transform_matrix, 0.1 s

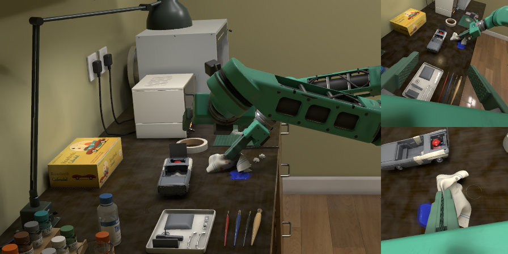R 446 -244 36, 70 14 -70, 20 -98 0, 2. L 422 143 252, 29 -81 -51, -96 -26 -12, 104. Base. Camera 258 1302 606, 17 -94 -29, -98 -16 -7
right matrix: 0.681 0.199 0.704 0.446 0.138 -0.980 0.143 -0.244 0.719 0.000 -0.695 0.036; gripper: 0.002
left matrix: 0.036 -0.958 0.285 0.422 -0.525 -0.261 -0.810 0.143 0.851 -0.121 -0.512 0.252; gripper: 0.104
base: 0.000 0.000 0.000

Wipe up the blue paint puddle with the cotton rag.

right matrix: 0.676 0.233 0.699 0.445 0.162 -0.972 0.168 -0.228 0.719 0.000 -0.695 0.016; gripper: 0.005
left matrix: 0.036 -0.958 0.285 0.422 -0.524 -0.261 -0.811 0.143 0.851 -0.121 -0.512 0.252
